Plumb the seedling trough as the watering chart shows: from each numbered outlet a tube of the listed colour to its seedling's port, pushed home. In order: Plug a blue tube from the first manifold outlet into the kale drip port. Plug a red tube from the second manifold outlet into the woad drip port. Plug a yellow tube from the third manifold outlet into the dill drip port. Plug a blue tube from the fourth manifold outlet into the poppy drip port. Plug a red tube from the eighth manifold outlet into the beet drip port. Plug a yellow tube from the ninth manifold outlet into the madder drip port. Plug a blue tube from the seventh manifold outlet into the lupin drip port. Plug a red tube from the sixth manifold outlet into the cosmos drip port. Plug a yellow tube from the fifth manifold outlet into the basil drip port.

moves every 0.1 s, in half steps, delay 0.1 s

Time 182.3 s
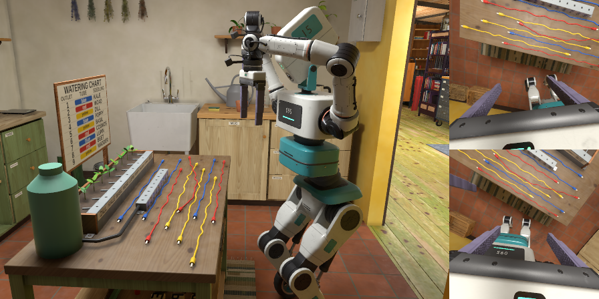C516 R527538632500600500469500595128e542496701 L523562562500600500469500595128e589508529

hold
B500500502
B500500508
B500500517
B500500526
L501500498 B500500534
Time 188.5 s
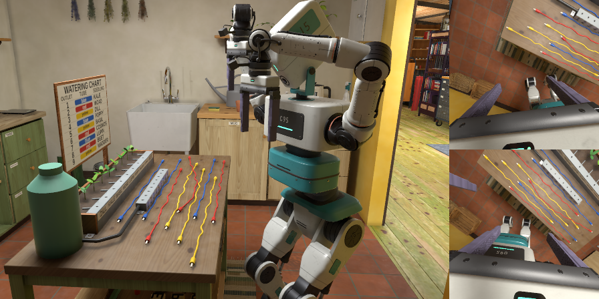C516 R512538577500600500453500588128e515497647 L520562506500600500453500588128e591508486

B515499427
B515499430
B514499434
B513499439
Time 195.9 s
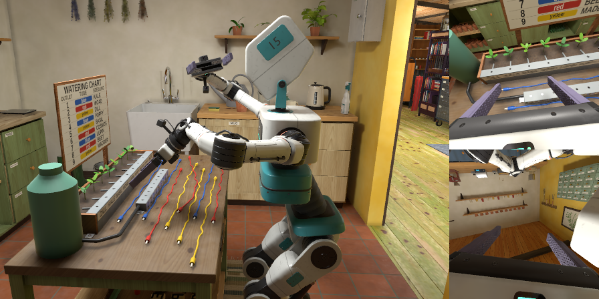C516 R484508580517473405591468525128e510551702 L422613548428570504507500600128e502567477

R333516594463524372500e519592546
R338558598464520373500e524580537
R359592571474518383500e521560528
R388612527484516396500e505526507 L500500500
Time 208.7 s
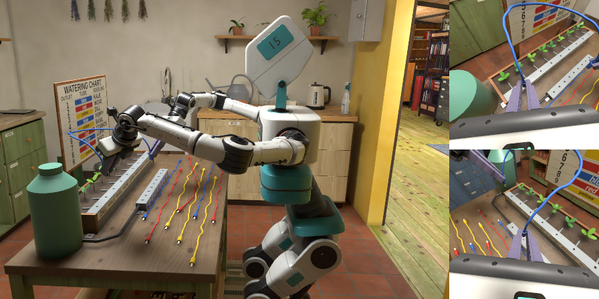C516 R429602576453572449438514577012e492561680 L403598523451573547558487580012e506568473

R487532415497508507500 L474522535503492505500
R489542434501504508500e483508435 L481530533499496507500
R491554454505502509500 L489540530495498509500
R492560468510502510500 L494548526491498511500e504508495
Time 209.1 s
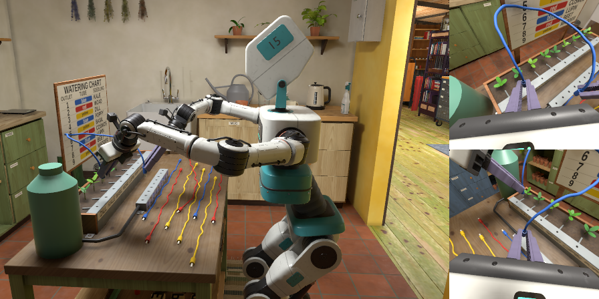C516 R426610558447569450441512580012e486563664 L397603531446570545554488583012e503570475

R492562478511500509500 L497550523491500511500e504508495
R494558482511500509500 L498544522492500509500
R496544486508500506500 L500534516492500506500
R498530490506500505500 L501522511
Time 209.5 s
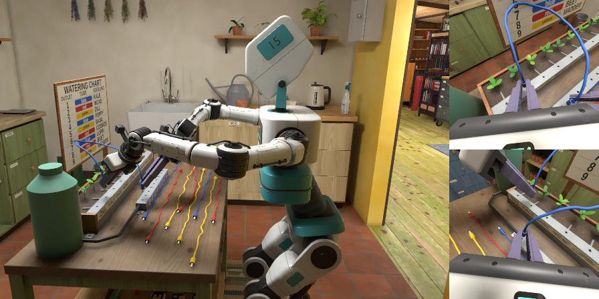C516 R425623553443569456440502580012e485567655 L397614536440569541554498584012e504572474

R499514494 L501510506499502502500
hold
hold
hold
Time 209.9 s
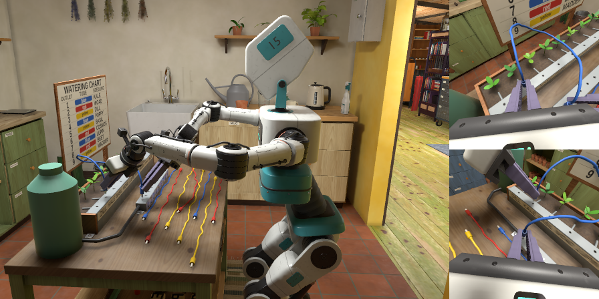C516 R425625552442569457440500580012e484569653 L397616536440569540555500583012e504573474

hold
hold
hold
hold
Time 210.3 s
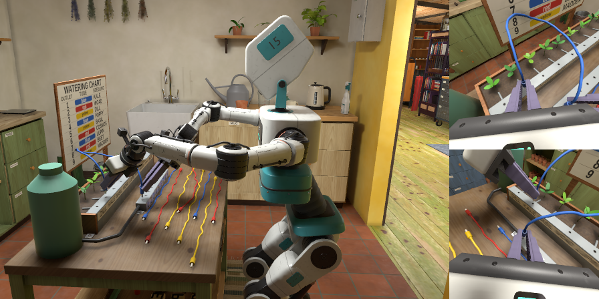C516 R425625552442569457440500580012e484569653 L397616536440569540555499583012e504573474

hold
hold
hold
L500502500
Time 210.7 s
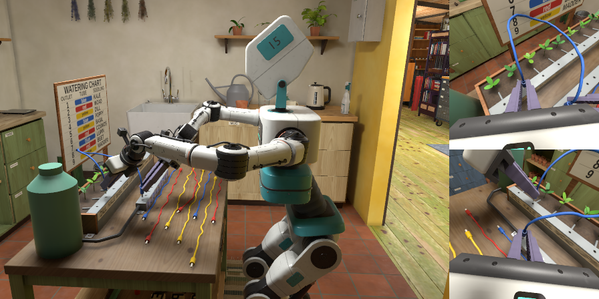C516 R425625552442569457440500580012e484569653 L397616536440569540555499583012e504573474

R499508502 L500510500499500502500
R499514502 L500518500
R499516502 L500518500
R502516501 L500516500
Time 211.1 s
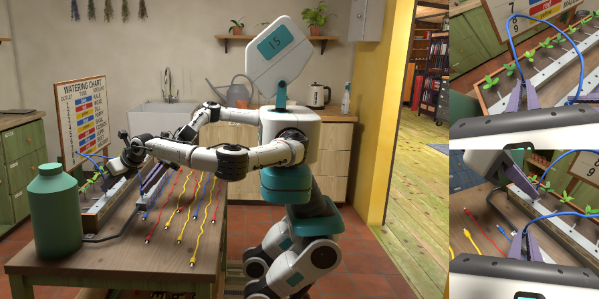C516 R425627552442569457440500580012e484570653 L397618536439569540555500584012e504574474

R502514501 L500514500
R500512500 L500512500
L500510500
R498506499501500498500
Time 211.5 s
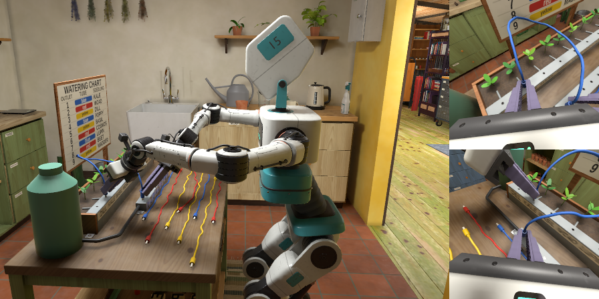C516 R425629552442569457440500580012e484572653 L397620536439568540555501584012e504575474

hold
L500508500
hold
R499510502 L501514498
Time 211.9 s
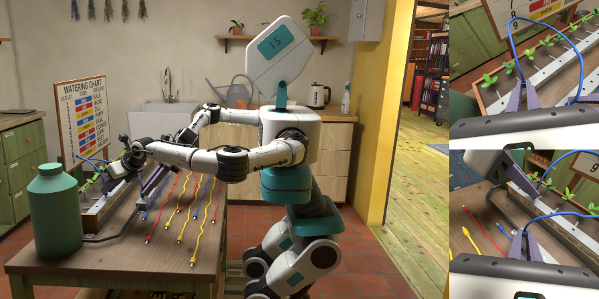C516 R425629552442569457440500580012e484572653 L397620536439568540555501584012e504575474

R500524503e500504503 L503526497
R503536505 L504538498
R503538505 L505540497498498496500
R503544505 L505546497
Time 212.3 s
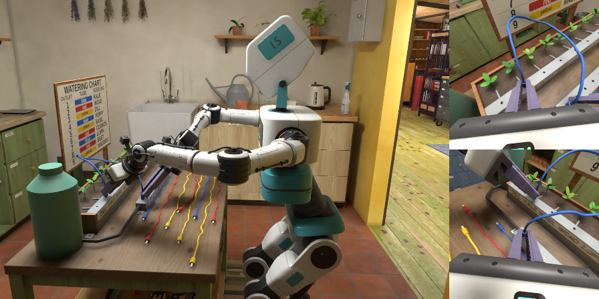C516 R425631552440567456440500580012e484572653 L397622536437566540555501584012e504576473

R499544502 L500550500
R496538499 L496540502
R499524502 L500526500
R500510503 L501512498
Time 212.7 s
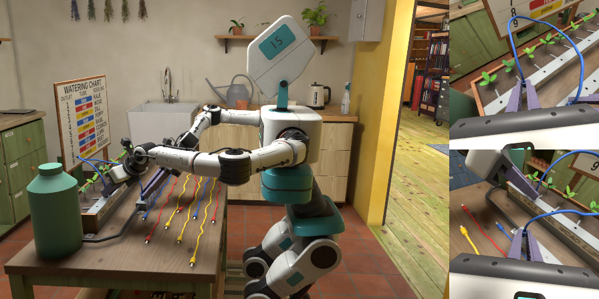C516 R425632552440567456440499580012e484574653 L397623536437566540554501584012e504577473

R500500503 L501502498e496486505
R500496503 L500498500
R500498503 L500500500
R500500503 L500502500
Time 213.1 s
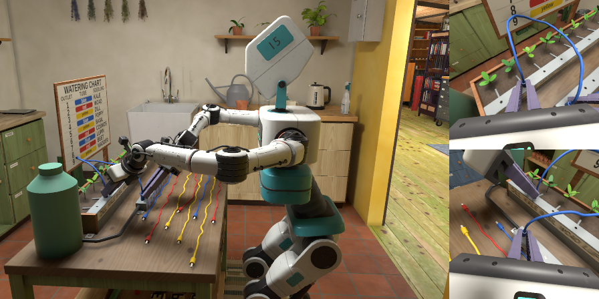C516 R425632552442569457440500580012e484573653 L397623536439569539554500584012e504575474

hold
hold
R500500503500500500512 L500502500498500499513
hold
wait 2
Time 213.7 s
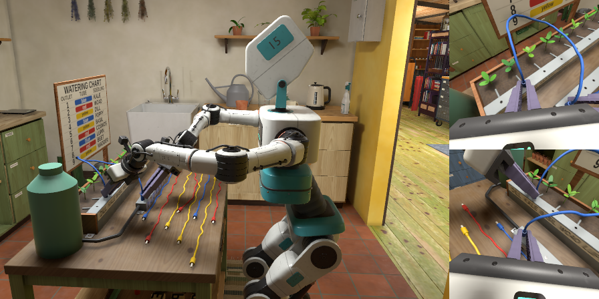C516 R425632552442569456440500580020e484573653 L397623536439569539554500584013e504575474

hold
hold
R503496500501500498500 L503494500
R509488505504498498500 L509484495500502500500
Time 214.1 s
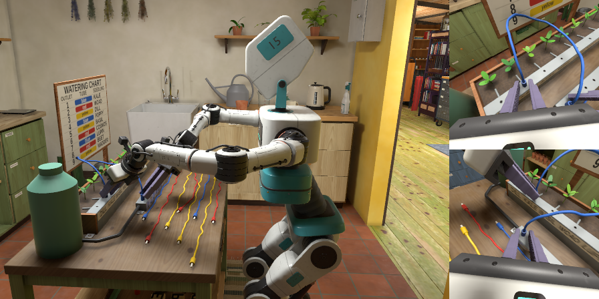C516 R425632552442569457440500580024e484573653 L397623536439570539554501584025e503575474

R517478511504498498500 L517464488496504499500
R522468518505496497500e504466514 L523440485489506494500
R523464519509496495500 L524420486484508492500
R520468516512494494500 L521406486480510489500
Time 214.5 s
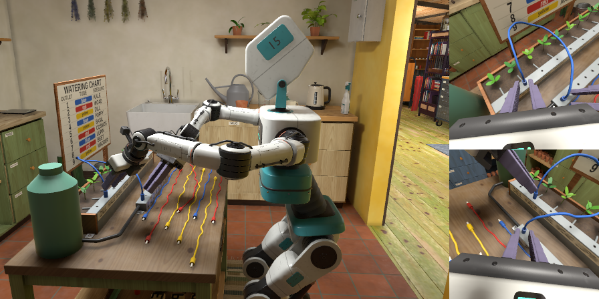C516 R429626555445572458438498579024e484568655 L401613534442573537557503582025e505572473

R517472514513494493500 L519406487477512487500
R513474519515494491500 L519414490474514487500e478440539
R514472527516492490500 L524432486474514487500
R515468545520490488500 L532460482474514487500
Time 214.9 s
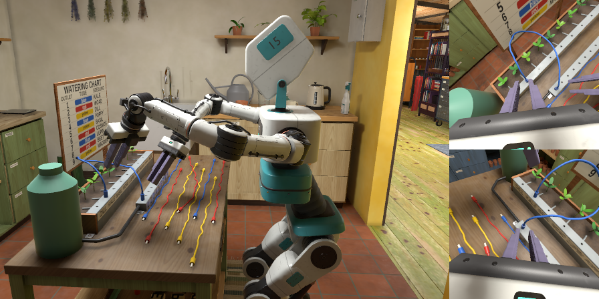C516 R433620559451579464434493575024e486562656 L405593531452583529566512575025e502561479

R515466558526486487500 L538486479473514486500
R515464564528486484500 L540500476473512486500
R514462568530486483500 L541506474474512487500
R513462570531484484500 L543508473474514487500
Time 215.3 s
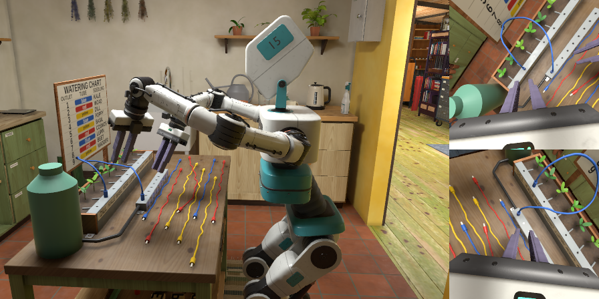C516 R436612572463589475426487566024e487556659 L414590526464592516574518565025e501554483

R514464571531484484500e511468493 L543510473473514486500
R513466573531486484500e512468492 L541512474473514486500
R513476575531486484500 L539516475473514486500
R512494580531486484500 L536526472471516484500e501490506
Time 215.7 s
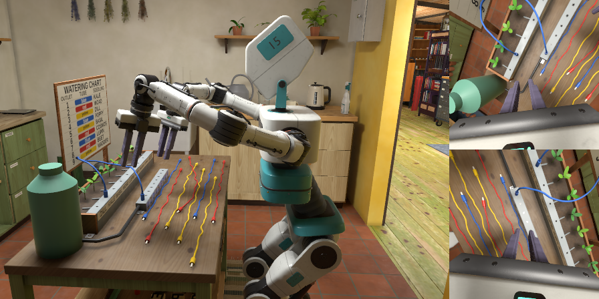C516 R439604588476597493417483553024e490549659 L423593520474597500583522552025e501552483

R511510584531486484500 L532538470471516484500
R512526590528486484500 L528546469470516486500
R511536591528486484500 L527552467469516485500
R510538593530488486500e501508521 L525554469470516483500
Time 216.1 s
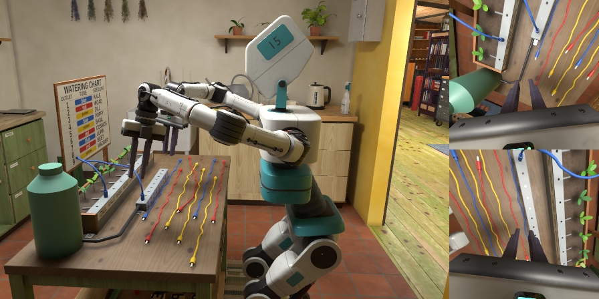C516 R442607607487598512410483540024e490549661 L430601514483597481591523536025e501551484

R511536591530488486500e502506520 L525554469471514484500
R514536591528486484500e501510521 L528552469471514484500
R511536591528486484500e502504517 L525550469470516483500
R511536588527486486500e506494515 L524550471469516485500
